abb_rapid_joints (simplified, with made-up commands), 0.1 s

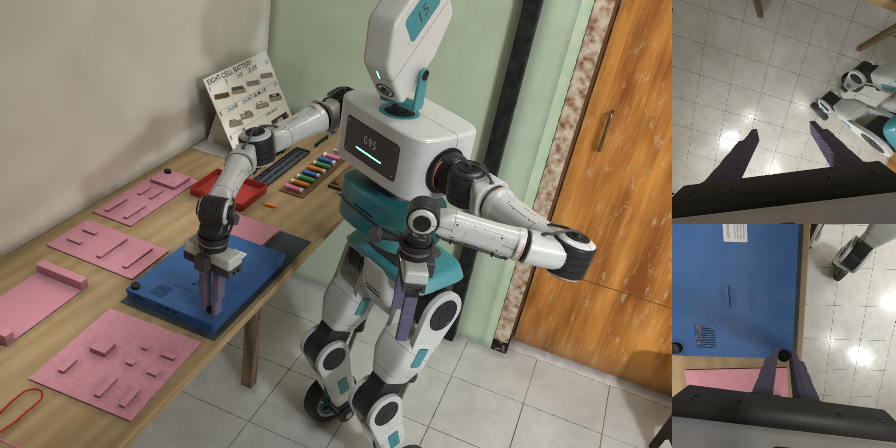R joints 82 -7 -85 40 -100 87 -157, 574 18 69, 0 0 -100, -39 92 0, 21. L joints 80 89 -70 132 -83 97 9, 304 355 175, 0 -1 -100, -57 -82 1, 94. Torso joints 365. Base. Camera 1185 1168 1094, -55 -66 -51, -81 58 12
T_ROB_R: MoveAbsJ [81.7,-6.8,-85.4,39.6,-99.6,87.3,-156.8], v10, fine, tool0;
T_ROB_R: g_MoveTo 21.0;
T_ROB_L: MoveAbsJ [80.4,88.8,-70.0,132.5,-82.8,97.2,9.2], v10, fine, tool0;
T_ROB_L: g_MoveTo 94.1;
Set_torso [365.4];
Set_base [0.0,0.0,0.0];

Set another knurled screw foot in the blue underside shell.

T_ROB_R: MoveAbsJ [81.1,-7.0,-85.7,39.3,-99.7,86.7,-156.9], v40, fine, tool0;
T_ROB_R: g_MoveTo 9.8;
